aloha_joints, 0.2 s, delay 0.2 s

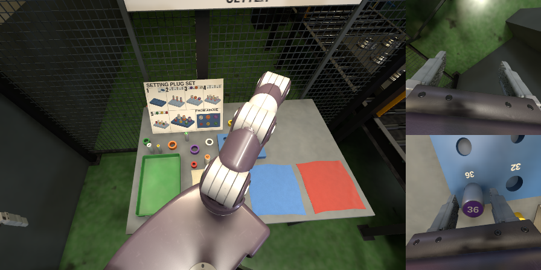R joints 73 64 18 71 0 27 -34, 194 -630 72, 0 0 -100, 63 78 0, 58. L joints 26 38 8 96 0 38 -26, 446 377 263, 0 0 -100, 0 100 0, 94. Torso joints 891. Base. Head -43 57. Camera -7 -50 903, 39 -37 -84, -68 -73 0
[0.456, 0.656, 0.135, 1.682, 0.001, 0.670, -0.457, 1.00, 1.278, 1.114, 0.322, 1.230, 0.000, 0.472, -0.593, 0.61, 0.891, 0.000, 0.000, 0.000, -0.751, 0.998]

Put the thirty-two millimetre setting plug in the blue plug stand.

[0.456, 0.656, 0.135, 1.681, 0.001, 0.671, -0.457, 1.00, 1.266, 0.917, 0.340, 1.378, -0.001, 0.502, -0.581, 0.61, 0.891, 0.000, 0.000, 0.000, -0.749, 0.999]
